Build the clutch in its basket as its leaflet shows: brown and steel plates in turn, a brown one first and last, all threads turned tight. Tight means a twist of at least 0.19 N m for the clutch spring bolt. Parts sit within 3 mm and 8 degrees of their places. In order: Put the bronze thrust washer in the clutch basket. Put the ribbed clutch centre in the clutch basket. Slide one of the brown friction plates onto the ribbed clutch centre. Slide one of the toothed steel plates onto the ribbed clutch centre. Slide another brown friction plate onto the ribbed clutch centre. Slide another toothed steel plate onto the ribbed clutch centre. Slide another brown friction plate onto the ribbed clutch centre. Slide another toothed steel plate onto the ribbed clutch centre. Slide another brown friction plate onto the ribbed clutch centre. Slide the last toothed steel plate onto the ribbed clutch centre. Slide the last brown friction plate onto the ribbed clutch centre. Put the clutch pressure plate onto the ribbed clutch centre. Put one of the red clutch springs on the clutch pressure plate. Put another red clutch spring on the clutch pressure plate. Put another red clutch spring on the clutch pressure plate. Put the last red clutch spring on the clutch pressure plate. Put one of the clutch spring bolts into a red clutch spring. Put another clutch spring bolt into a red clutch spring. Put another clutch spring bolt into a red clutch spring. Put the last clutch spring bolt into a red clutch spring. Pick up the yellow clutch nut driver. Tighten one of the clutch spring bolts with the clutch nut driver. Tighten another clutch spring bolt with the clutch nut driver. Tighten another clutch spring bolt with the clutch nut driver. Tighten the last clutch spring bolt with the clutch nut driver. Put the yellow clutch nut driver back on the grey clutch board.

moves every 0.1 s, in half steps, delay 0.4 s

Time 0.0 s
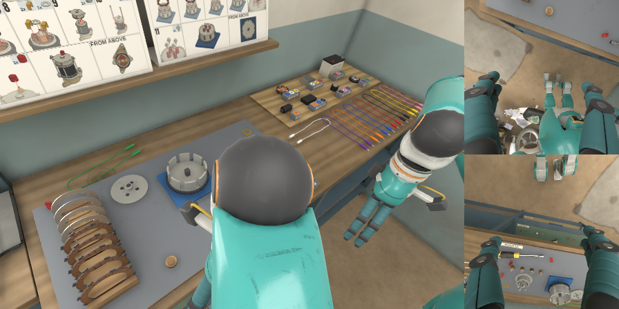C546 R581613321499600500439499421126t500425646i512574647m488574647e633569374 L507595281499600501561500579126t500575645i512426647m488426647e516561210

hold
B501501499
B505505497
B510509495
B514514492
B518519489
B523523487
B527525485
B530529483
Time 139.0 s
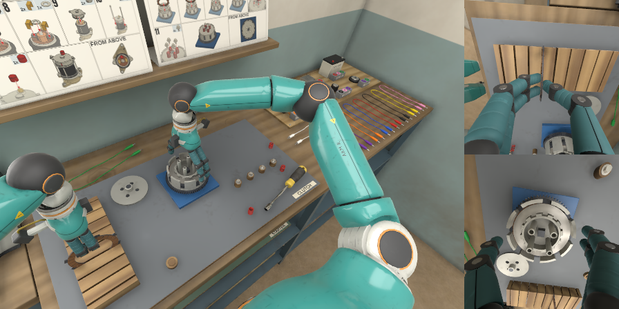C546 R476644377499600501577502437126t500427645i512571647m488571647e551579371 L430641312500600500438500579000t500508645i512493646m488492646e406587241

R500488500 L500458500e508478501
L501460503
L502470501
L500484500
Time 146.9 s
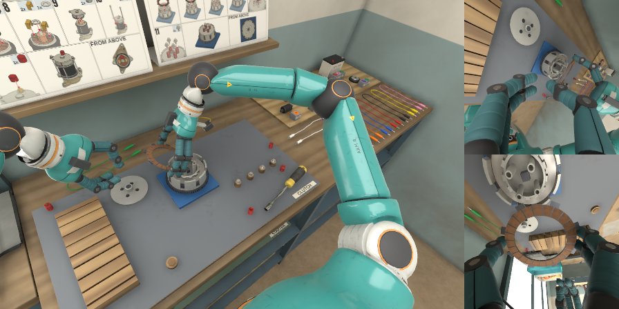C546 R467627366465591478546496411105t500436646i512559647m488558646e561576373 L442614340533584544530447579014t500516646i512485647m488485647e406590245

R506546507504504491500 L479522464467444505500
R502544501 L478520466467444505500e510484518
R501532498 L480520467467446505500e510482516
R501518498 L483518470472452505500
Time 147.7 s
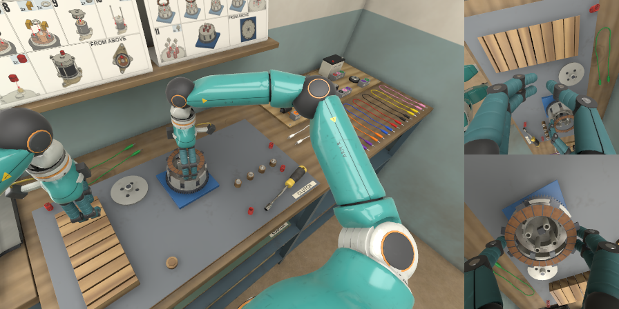C546 R475642376500600500528500404105t500436646i512559647m488558646e549574368 L432623324502599511455491589014t500516646i512485647m488485647e409582247

L502500501
L500500500500502500500
L500500500
hold
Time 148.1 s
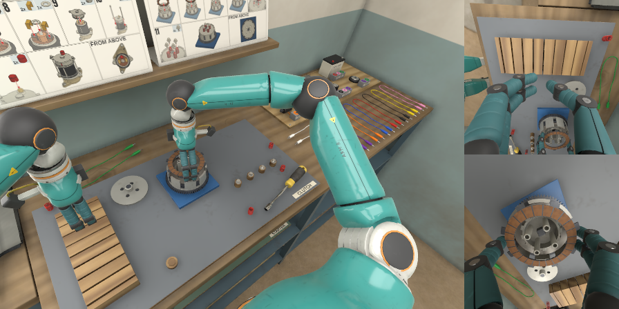C546 R475643376500600500528500404105t500436646i512559647m488558646e549575368 L430625320500600500439499580014t500516646i512485647m488485647e410582249

R500502500501500503500
R503506499500502509500
R503506497500504509500
R503502499500502504500
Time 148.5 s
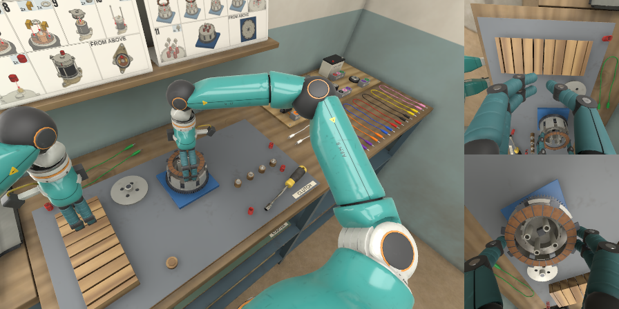C546 R475643376500600500528500404105t500436646i512559647m488558646e549575368 L430625320500600500440500580014t500516646i512485647m488485647e410582249

R500500500
hold
hold
hold
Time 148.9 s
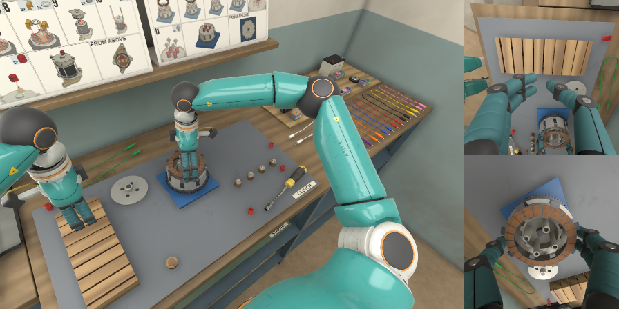C546 R476644376496600500527501404105t500436646i512559647m488558646e552575369 L430625320500600500440500580014t500516646i512485647m488485647e410582249

Rt500502500i500499500m500497500
Rt500499500i500500501m500500501
Rt500498500i500502500m500502500
Rt500497500i500503500m500503500
Rt500497500i500504500m500504500
Rt500493500i500509500m500511500
Ri500509499m500510500
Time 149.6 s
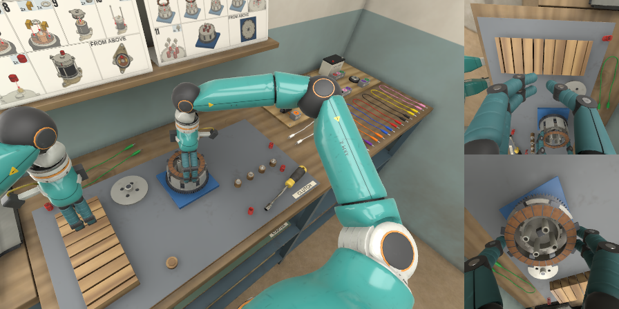C546 R476644376495600500527502404107t500435645i512560647m488559646e552575369 L430625320500600500440500580014t500516646i512485647m488485647e410582249

Rt500497500
hold
Ri500501500
hold
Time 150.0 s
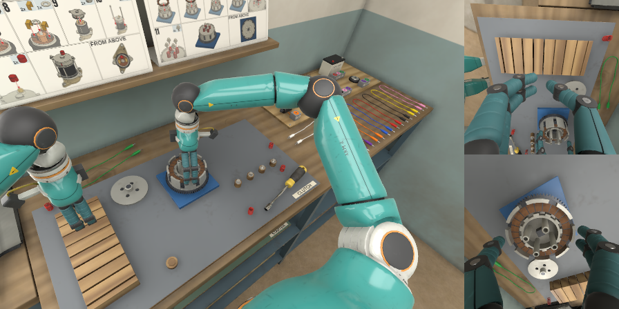C546 R476644376495600500527502404121t500429645i512567647m488567647e552575369 L430625320500600500440500580014t500516646i512485647m488485647e410582249

hold
R500492500
R500478500
R500468500
R500466500
R498472499
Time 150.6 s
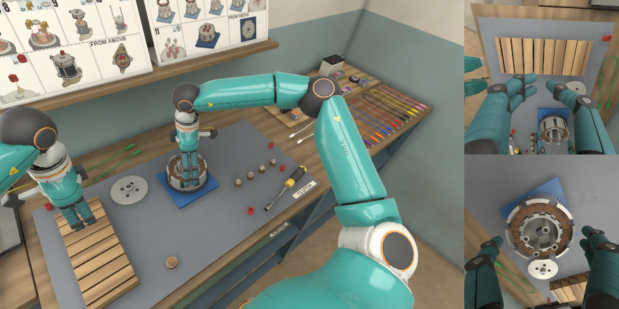C546 R476644376495600500527501404126t500428645i512571647m488571646e552575369 L430625320500600500440500580014t500516646i512485647m488485647e410582249

hold
R500498500
hold
hold
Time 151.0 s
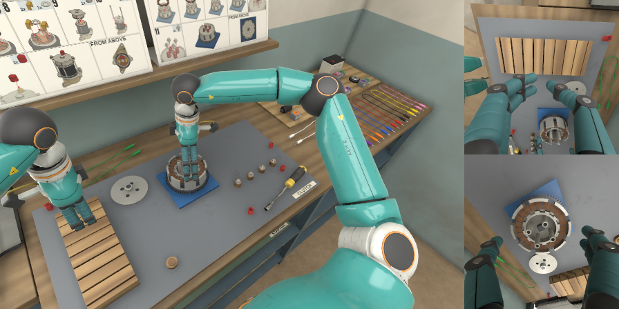C546 R476637376495600500527502404126t500427645i512571647m488571646e553573368 L430625320500600500440500580014t500516646i512485647m488485647e410582249

R523494504500502500500 L501516527500496500500t500508500i500492500m500492500
R548488506500504500500 L501532555500494500500t500511500i500489500m500489500
R574486512499504497500 L502544578498492499500
R590484515499506497500e581484506 L503548591500492500500
R595484514499506497500 L501550595500490500500t500502500
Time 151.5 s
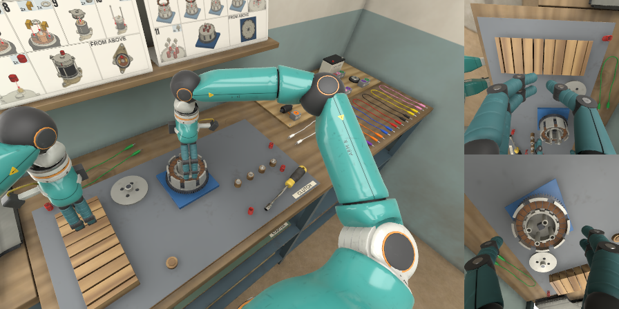C546 R476636376495600500527501404126t500427645i512571647m488571646e553572368 L430626321500600501440499580014t500516646i512485647m488485647e410582249

R598484512499506497500 L502552593500490500500
R597486513499506497500 L501554595502490501500
R596486515499508497500e590520501 L500552592502490501500
R597486513499508497500 L500552581502492501500
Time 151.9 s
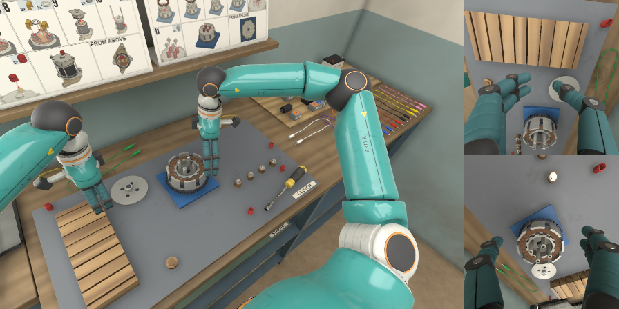C546 R493633379496600500523501403126t500428645i512571647m488571646e567569370 L430635338500600499435501576035t500526646i512475647m488474647e414585263

R595486513500506496500e586530495 L501550566502494501500
R594484512500506496500e578532492 L500538539502496501500
R588488514499506497500e575528486 L499526517
R568490509499504497500 L500512504
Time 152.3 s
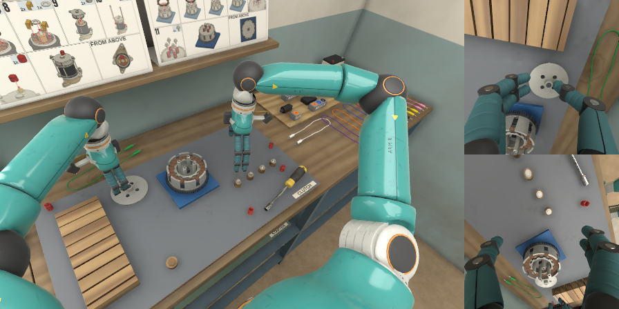C546 R514630382497600500518501402126t500428645i512571647m488571646e587571370 L430647358501600499429501571036t500527646i512474647m488474647e424593282

R544492505
R521498503
R505500502 L498500499
hold
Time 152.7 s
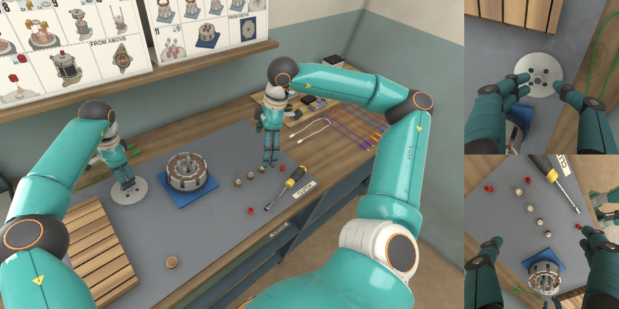C546 R534627385499600500513500401126t500428645i512571647m488571646e605578368 L430654366500600500428500569036t500527646i512474647m488474647e431598291

hold
R500500500500502500500
hold
hold
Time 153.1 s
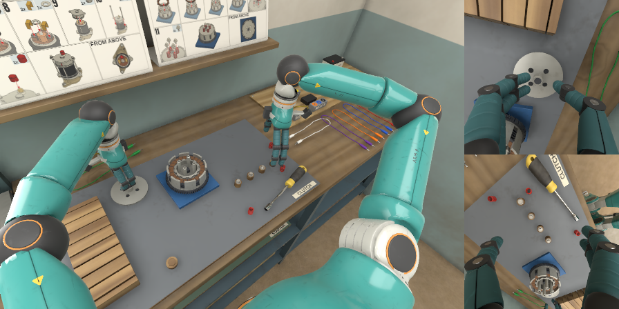C546 R538627385500600500513500401126t500428645i512571647m488571646e610579367 L430654366500600500428500569036t500527646i512474647m488474647e431599291

L504506502t500496500i500504500m500504500
L508514501t500493499i500505499m500506499
L512522503t500497500i500503500m500503500
L511524505500502500500t500493498i500506498m500506498
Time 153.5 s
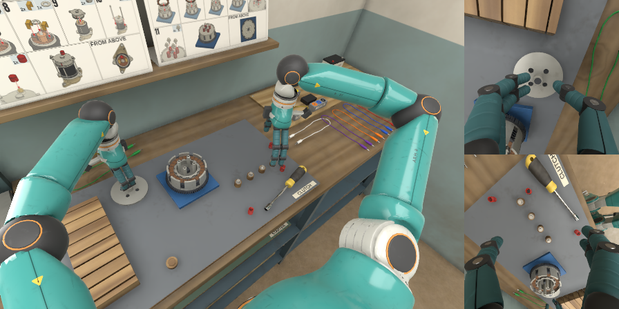C546 R538627385500600500512500401126t500428645i512571647m488571646e610579367 L430654366500600500428500569036t500527646i512474647m488474647e431598290

L509526504t500501500i500500501m500499500
L504528500i500499500m500499500
L503524499i500498501
L500514500
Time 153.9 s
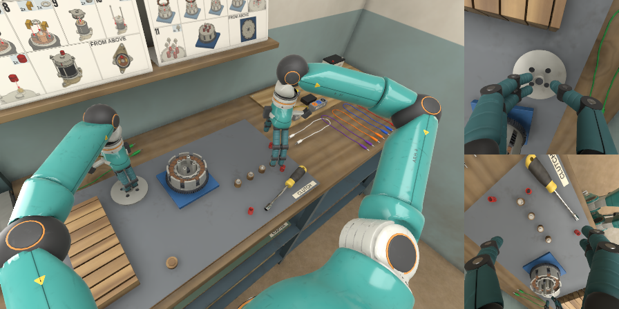C546 R538627385500600500512500401126t500428645i512571647m488571646e610579367 L432657366500600500428500569027t500522645i512478646m488478647e431600291

hold
L500502500
hold
hold
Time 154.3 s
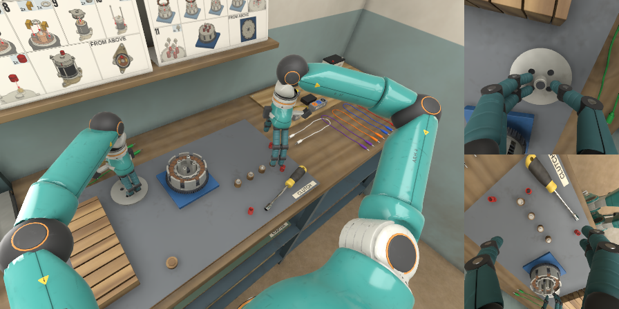C546 R538627385500600500512500401126t500428645i512571647m488571646e610579367 L433663367500600500428500570027t500523645i512478647m488478646e431603291

Lt500497500i500505500m500503500
Lt500496500m500504500
Lt500496500i500505500m500504500
Lt500496500i500506499m500504500
Lt500496501i500505500m500504501
Lt500496500i500505500m500504500
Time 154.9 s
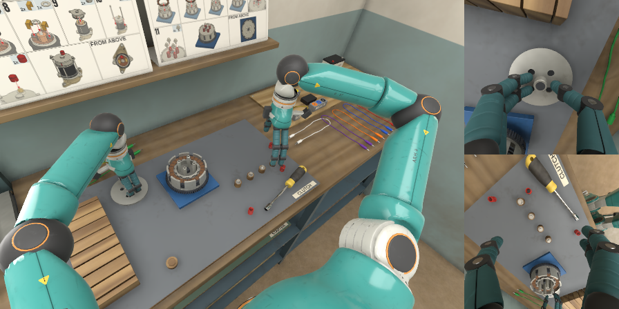C546 R538627385500600500512500401126t500428645i512571647m488571646e610579367 L433663367500600500428500570027t500522645i512479647m488479646e431603291

Lt500501500i500499500m500505500
Lt500499499i500502499m500501499
Lt500494498i500505498m500503499
Lt500490497i500507498m500505498
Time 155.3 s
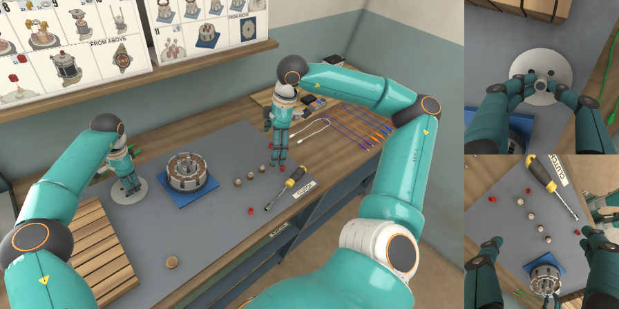C546 R538627385500600500512500401126t500428645i512571647m488571646e610579367 L433663367500600500428500570016t500518645i512485647m488483647e431603291

hold
Lm500506498
Li500507498
L500498500
L500492500
L502478501499500502500
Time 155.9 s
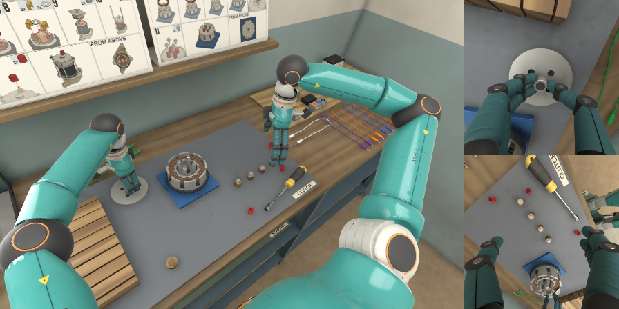C546 R538627385500600500512500401126t500428645i512571647m488571646e610579367 L433663367500600500428500570013t500516645i512486647m488485647e431603291

L507462503499502502500
L521440507
L533424509500504500500
L545416512500506500500t500491497i500508497m500507498
L555416514500506500500t500489496i500509497m500508497
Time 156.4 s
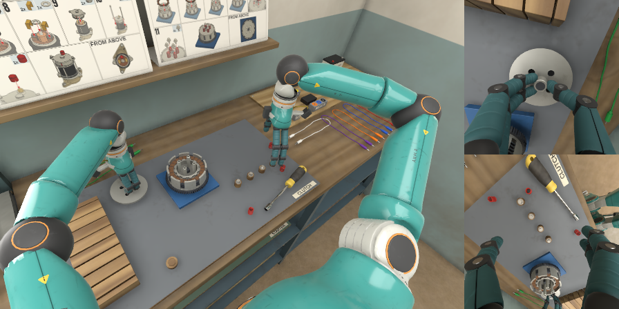C546 R538627385500600500512500401126t500428645i512571647m488571646e610579367 L433660367500600500428500570013t500516645i512486647m488485647e431602291

L567430517500506500500
L577444520500506500500
L587466522498506499500i500509496
L593484522500506500500
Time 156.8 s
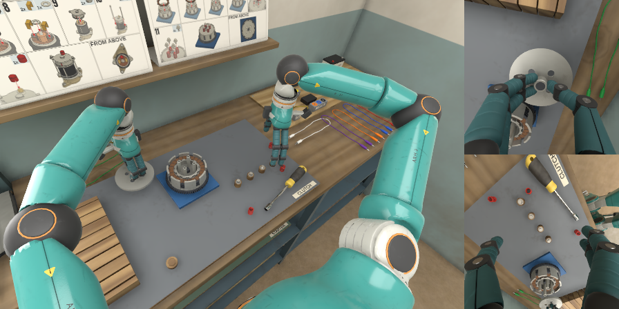C546 R538627385500600500512500401126t500428645i512571647m488571646e610579367 L441644369500600500431500572013t500516645i512486647m488485647e436594294

L593496522500506500500
L583500520500506500500
L558504513
L530506507
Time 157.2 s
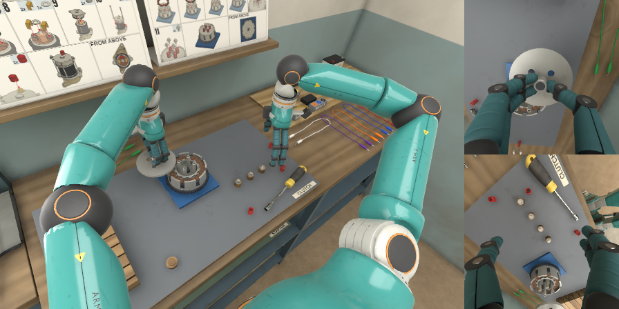C546 R538627385500600500512500401126t500428645i512571647m488571646e610579367 L459634373500600499434500575013t500516645i512486647m488486647e448589299

L509504504
hold
L500500500
hold
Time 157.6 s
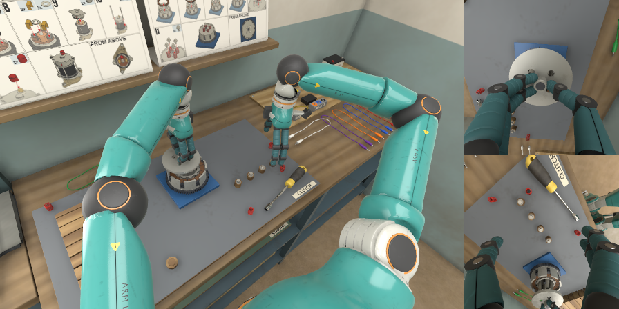C546 R538627385500600500512500401126t500428645i512571647m488571646e610579367 L474634376499600499437500577013t500516645i512486647m488486647e460589304

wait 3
L502500501
L504500502
L507502503
L510502502
L508504501
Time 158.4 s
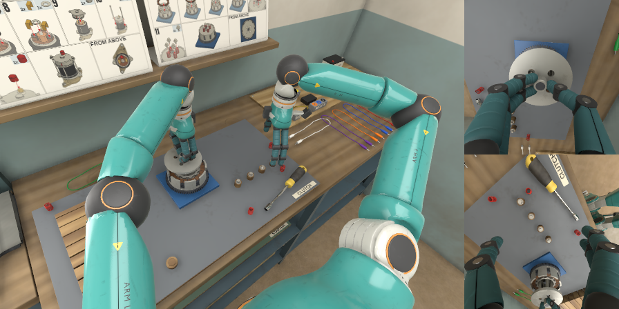C546 R538627385500600500512500401126t500428645i512571647m488571646e610579367 L475635377499600499437500577013t500516645i512486646m488486647e461589305

L504506502
L502508501
L502508501
L500510500
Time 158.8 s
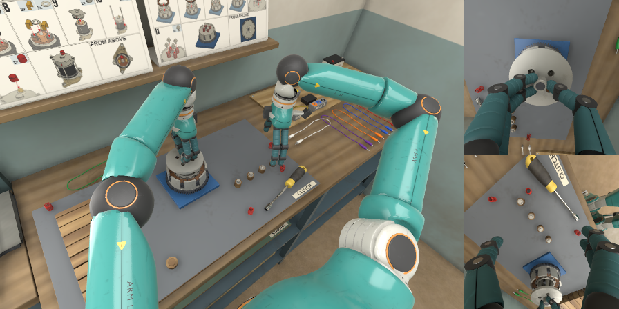C546 R538627385500600500512500401126t500428645i512571647m488571646e610579367 L476635377499600499437500577013t500516645i512486646m488486647e462590305

L500512500
L500510500
L500510500
L500508500
